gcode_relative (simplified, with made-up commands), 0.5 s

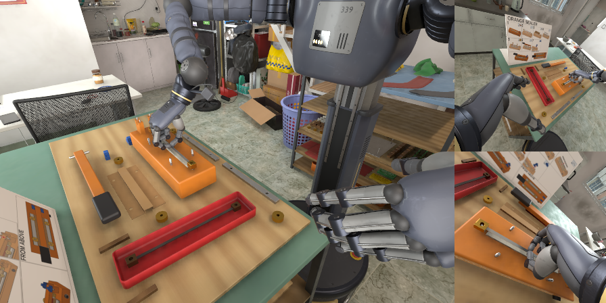R 532 -197 80, 0 -4 -100, 100 -7 0, 0, tips 17 38 107, 19 52 108, 7 44 67, -10 42 60, -22 41 54. L 517 298 255, -36 -74 -57, -93 31 18, 96, tips 15 12 123, 21 -106 124, 4 -106 125, -13 -107 122, -28 -104 102. Base. Camera 766 371 441, -51 -67 -54, -78 63 -3

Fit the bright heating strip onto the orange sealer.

T1 G91 G1 X-0.4 Y-0.4 Z-6.1 A0.0 B0.0 C0.0 S0.5
